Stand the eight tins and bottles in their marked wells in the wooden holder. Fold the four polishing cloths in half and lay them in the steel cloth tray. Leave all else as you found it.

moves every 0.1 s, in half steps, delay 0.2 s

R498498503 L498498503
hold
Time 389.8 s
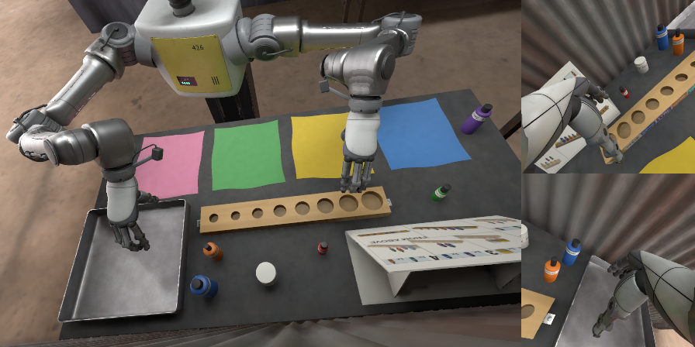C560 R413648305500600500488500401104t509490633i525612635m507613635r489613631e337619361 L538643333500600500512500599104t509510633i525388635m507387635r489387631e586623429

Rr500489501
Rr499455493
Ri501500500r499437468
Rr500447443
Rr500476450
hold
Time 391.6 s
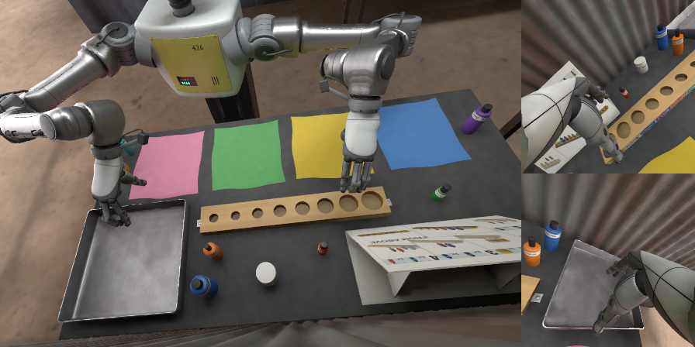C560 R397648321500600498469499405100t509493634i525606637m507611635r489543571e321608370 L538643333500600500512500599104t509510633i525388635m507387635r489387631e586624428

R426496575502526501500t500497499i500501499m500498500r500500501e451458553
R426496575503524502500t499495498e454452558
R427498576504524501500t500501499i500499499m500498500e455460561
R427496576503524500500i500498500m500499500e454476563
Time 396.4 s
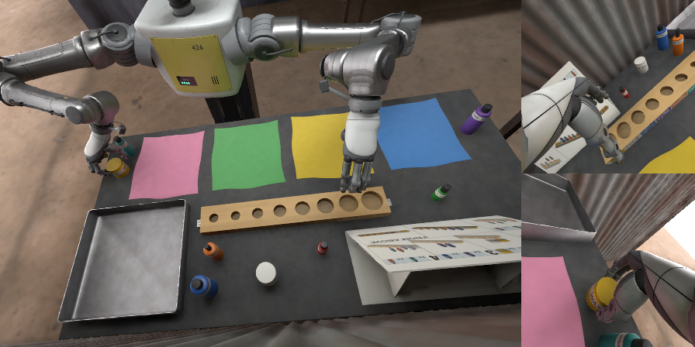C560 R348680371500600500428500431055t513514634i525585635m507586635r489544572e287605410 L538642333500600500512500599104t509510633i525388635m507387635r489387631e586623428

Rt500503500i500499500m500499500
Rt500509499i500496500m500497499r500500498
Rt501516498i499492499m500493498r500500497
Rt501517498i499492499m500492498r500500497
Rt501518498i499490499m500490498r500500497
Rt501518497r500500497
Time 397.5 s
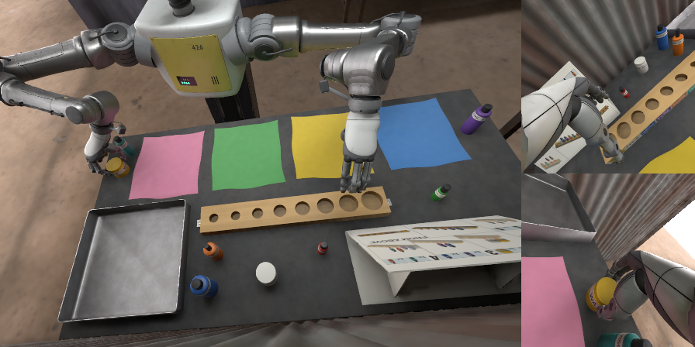C560 R348680371500600500428500431051t513517634i526583636m507583635r489544565e287605410 L538642333500600500512500599104t509510633i525388635m507387635r489387631e586623428

R499492502t501518497
R499482502t501518497r500501498
R499468502t501518497
R500454500t501518497r500502499
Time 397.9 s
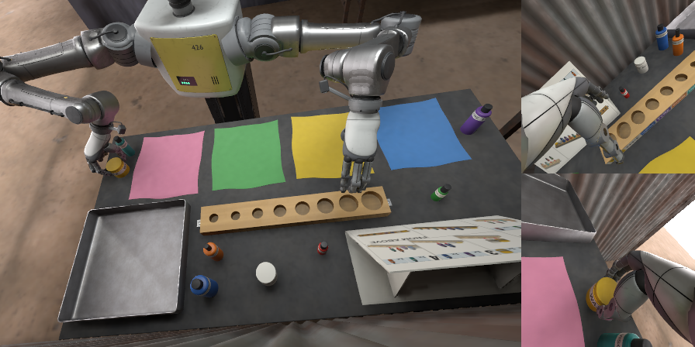C560 R348680371500600500428500431051t513517634i526583636m507583635r489545561e287605410 L538642333500600500512500599104t509510633i525388635m507387635r489387631e586623428

R498440499t501518497
R500430497t501518497
R509428491t501518497
R518434481500496500500t501518497
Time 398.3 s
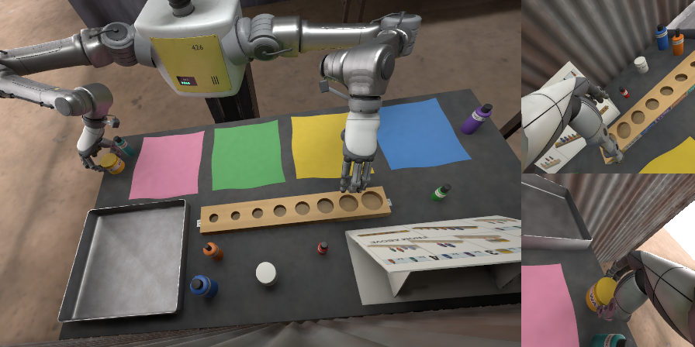C560 R348671370500600500428500431050t513517634i526583636m507583635r489547560e287600412 L538642333500600500512500599104t509510633i525388635m507387635r489387631e586623428

R531446470500492500500t501518497
R545458460500490500500t501518497
R560468449500486500500t501518497e543488428
R568478440500484500500t501518497
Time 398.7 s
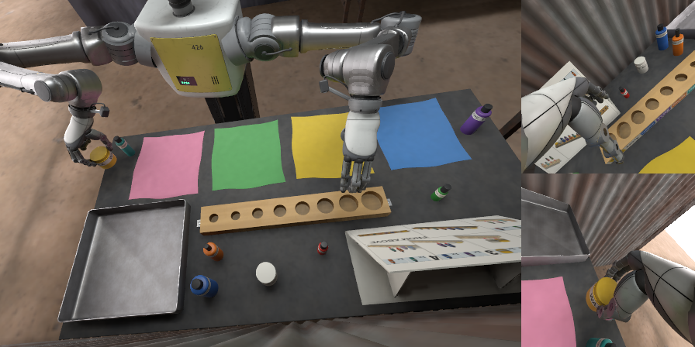C560 R352657366500600500430500429050t513517634i526583636m507583635r489547560e289594411 L538642333500600500512500599104t509510633i525388635m507387635r489387631e586623428

R573482437500484500500t501518497
R576484436498482499500t501518497
R578484437498482499500t501518497
R578486440498482499500t501518497
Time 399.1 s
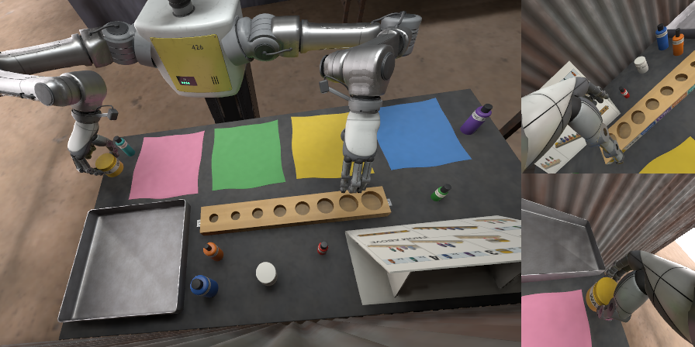C560 R367651353500600501438501421050t513517634i526583636m507583635r489547560e299592394 L538643333500600500512500599104t509510633i525388635m507387635r489387631e586623428

R581492444498482499500t501518497
R583494448497484498500t501518497
R586498450497484498500t501518497
R588500451498484499500t501518497
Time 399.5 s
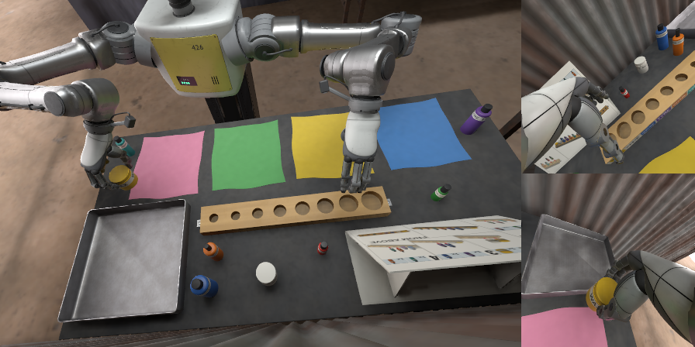C560 R384649340499600502449501414050t513517634i526583636m507583635r489547560e313593379 L538643333500600500512500599104t509510633i525388635m507387635r489387631e586623428

R588500451498484499500t501518497
R589500452497482498500t501518497
R588502454497482498500t500518497
R586502453497484498500t500518497
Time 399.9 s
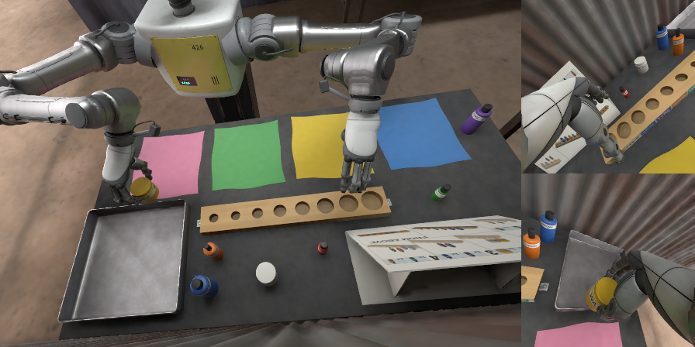C560 R404649328499600502460501408050t513517634i526583636m507583635r489547560e329594368 L538643333500600500512500599104t509510633i525388635m507387635r489387631e586623428

R588500451497484498500t500518497
R588500451498484499500t500518497
R588500454498484499500t500518497
R588500454497484498500t500518497
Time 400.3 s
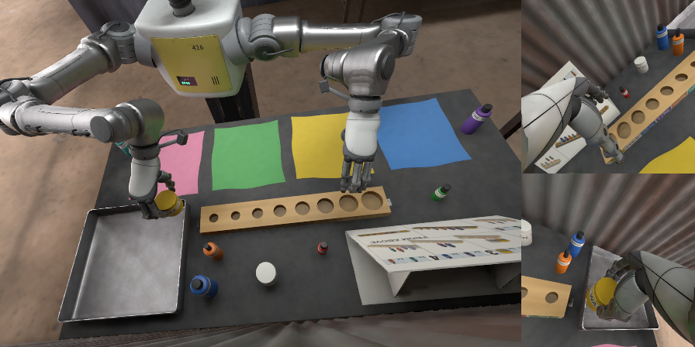C560 R423649318499600501472501404050t513517634i526583636m507583635r489547560e345595360 L538643333500600500512500599104t509510633i525388635m507387635r489387631e586623428

R588502451497484498500t500518497
R588502451497484498500t500518497
R588500451497482498500t500518497
R586500453497482498500t500518497
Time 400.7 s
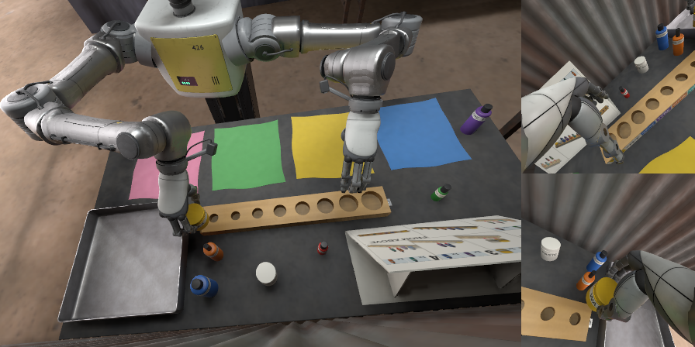C560 R443650307499600502483501401050t513517634i526583636m507583635r489547560e363596356 L538643333500600500512500599104t509510633i525388635m507387635r489387631e586623428

R585500455497484498500t500518497
R580500456497486498500t500518497
R568500462497488498500t500518497
R553500469497490498500t500518497
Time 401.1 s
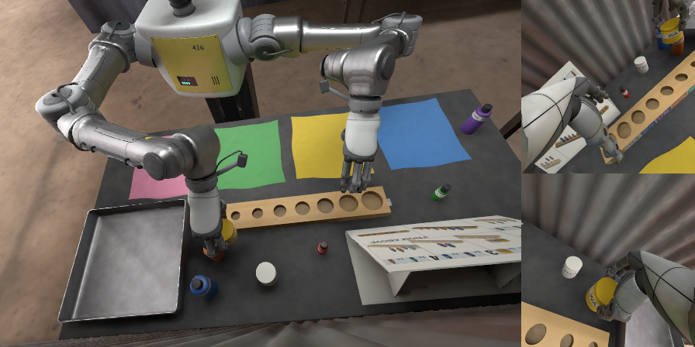C560 R463651296499600502496502400050t513517634i526583636m507583635r489547560e383599356 L538643333500600500512500599104t509510633i525388635m507387635r489387631e586623428

R536498479495492497500t500518497
R521496488t500518497
R506496495497498498500t500518497
Rt500518497
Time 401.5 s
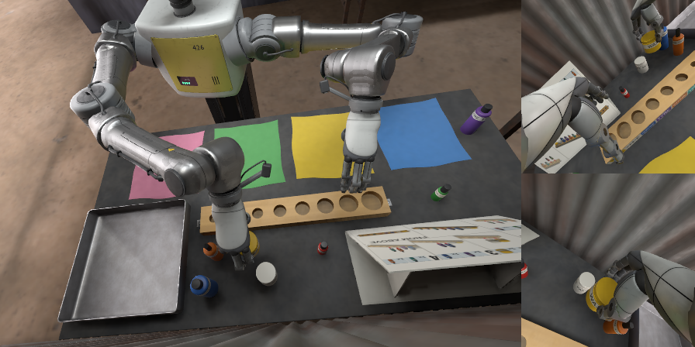C560 R476651289499600501504501400050t513517634i526583636m507583635r489547560e398601358 L539643333500600500512500599104t509510633i525388635m507387635r489387631e586623428

Rt500518497
Rt500518497
Rt500518497
Rt500518497
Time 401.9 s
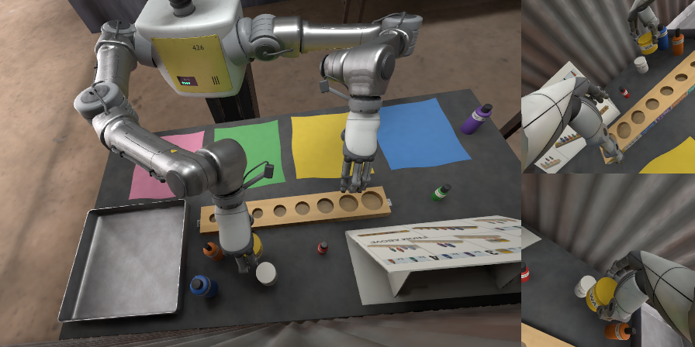C560 R477651288500600500505500400050t513517634i526583636m507583635r489547560e399602358 L538642333500600500512500599104t509510633i525388635m507387635r489387631e586623428

Rt500518497
R496496502t500518497
Rt500518497
R498496503t500518497
Rt500518497
Rt500518497
Rt500518497 B496502504
Rt500518497 B485506517
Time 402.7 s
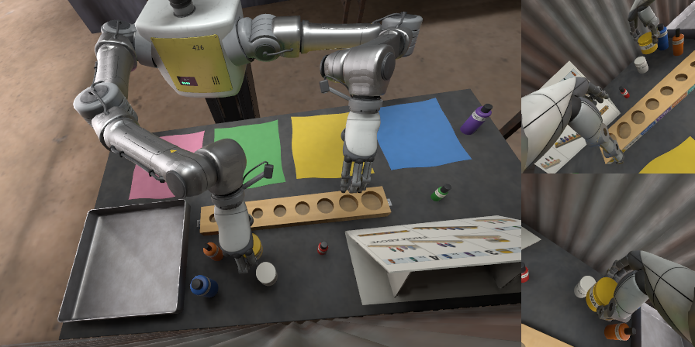C560 R477651288500600500505500400050t513517634i526583636m507583635r489547560e399602358 L538643333500600500512500599104t509510633i525388635m507387635r489387631e586623428

Rt500518497 B470511533
Rt500518497 B459515545
Rt500518497 B455517549
Rt500518497 B459515546
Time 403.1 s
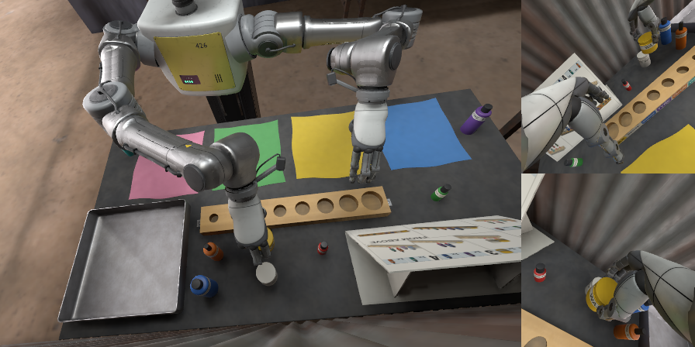C560 R484652292500600501508501400050t513517634i526583636m507583635r489547560e408601363 L544643339500600501509499600104t509510633i525388635m507387635r489387631e591624443

Rt500518497 B470511534
Rt500518497 B485506518
Rt500518497 B496506505
Rt500518497 B500515500
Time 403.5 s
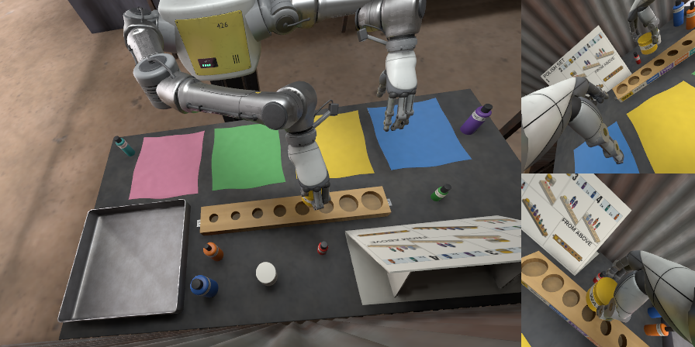C560 R519650323499600499523499403050t513517634i526583636m507583635r489547560e429602376 L572642378499600499494501600104t509510633i525388635m507387635r489387631e601623479

Rt500518497 B501527500
Rt500518497 B500538500
Rt500518497 B500545500
Rt500518497 B500550500
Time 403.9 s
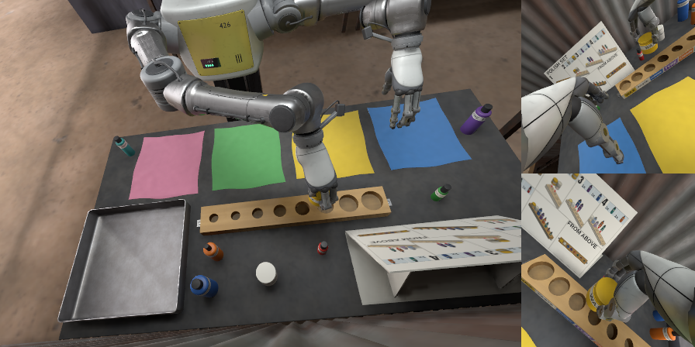C560 R524651322501600501523500403050t513517634i526583636m507583635r489547560e437602378 L577642378501600501493499600104t509510633i525388635m507387635r489387631e607623482

Rt500518497 B500550500
Rt500518497 B500548500
Rt500518497 B500542500
Rt500518497 B500533500
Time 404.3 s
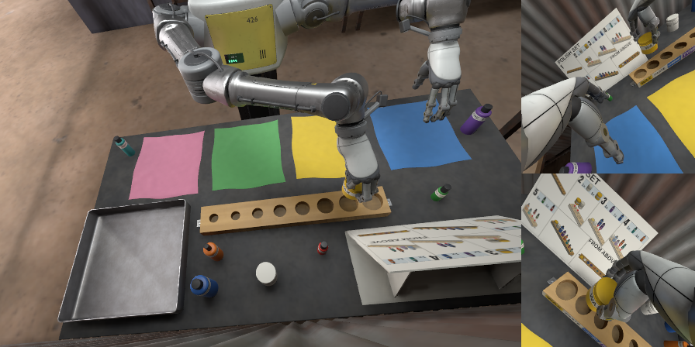C560 R547651325500600500524500403050t513517634i526583636m507583635r489547560e458602379 L599643381500600500493500600104t509510633i525388635m507387635r489387631e628623484

Rt500518497 B500522500
Rt500518497 B500511500
Rt500518497
Rt500518497
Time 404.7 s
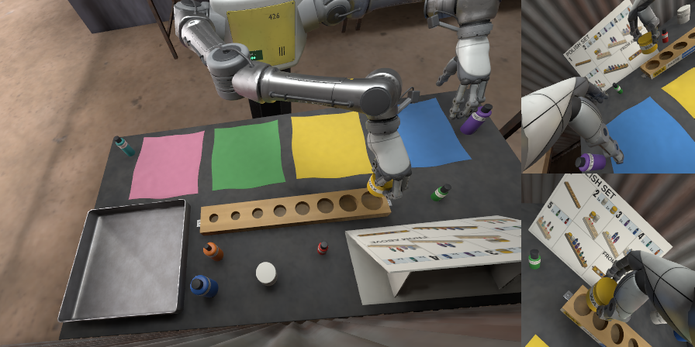C560 R562651326500600500524500403050t513517634i526583636m507583635r489547560e471601380 L614643382499600500493500600104t509510633i525388635m507387635r489387631e643623484

Rt500518497
Rt500518497
Rt500518497
Rt500518497
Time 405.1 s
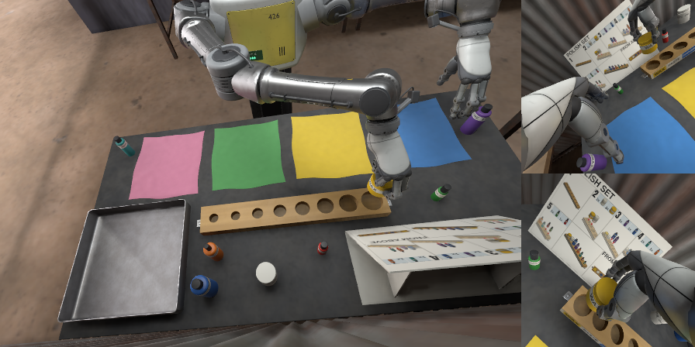C560 R561651326500600500524500403050t513517634i526583636m507583635r489547560e472601380 L614642382500600500493500600104t509510633i525388635m507387635r489387631e643623485

Rt500518497
Rt500518497
Rt500518497
R498498503t500518497
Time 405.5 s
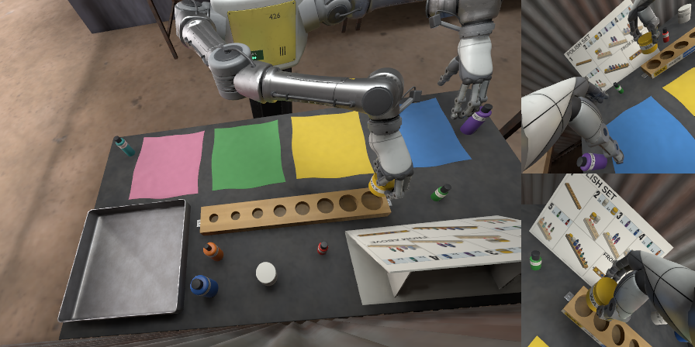C560 R562651326500600500524500403050t513517634i526583636m507583635r489547560e473601380 L615643382500600500493500600104t509510633i525388635m507387635r489387631e643623485

R498504503t500518497
R496514502t500518497
R497530500t500518497
R497544498t500518497
